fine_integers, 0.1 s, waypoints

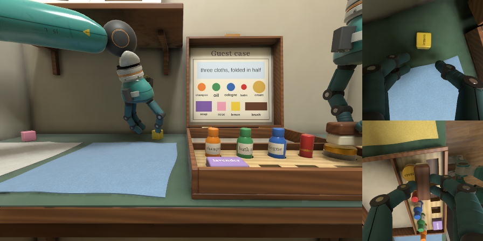R 405 -271 93, 1 1 -100, -100 10 -1, 21, tips 0 -18 145, 12 19 147, -12 20 146. L 616 96 45, 38 -17 -91, -39 -92 1, 43, tips 0 31 145, 12 -30 146, -12 -30 146. Base. Head 0 7. Camera 181 0 119, 99 0 -12, 0 -100 0
40549,-27062,9321,-21008,23201,3,2089,0,-1846,14513,1152,1918,14664,-1151,1988,14639,61642,9602,4525,29262,-5878,6274,4348,0,3075,14509,1151,-2994,14634,-1152,-2972,14648,0,0,0,-12,1194

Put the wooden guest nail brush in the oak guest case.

38200,-26852,7138,-21905,22283,108,645,0,-591,14000,1151,848,14312,-1152,1032,14359,64909,8140,3853,29616,-6072,5045,4380,0,3087,14541,1152,-2885,14605,-1151,-2961,14654,1,23,-1,-151,1316
